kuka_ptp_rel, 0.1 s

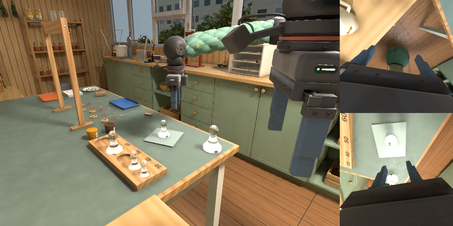R joints 107 44 -110 88 -77 83 -139, 876 -292 151, -1 0 -100, 0 -100 0, 52. L joints 103 50 -85 122 105 -98 74, 619 170 268, 0 0 -100, 0 -100 0, 110. Torso joints 544. Camera 717 446 406, 22 -90 -36, -97 -24 -1

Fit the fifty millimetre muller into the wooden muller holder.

R: PTP_REL {A1 -1.15, A2 -1.30, A3 -0.24, A4 -2.26, A5 -0.12, A6 -0.87, A7 -0.95}
L: PTP_REL {A1 -0.10, A2 0.03, A3 -0.06, A4 0.09, A5 -0.13, A6 0.10, A7 0.03}
SET_torso({t1 1.7})
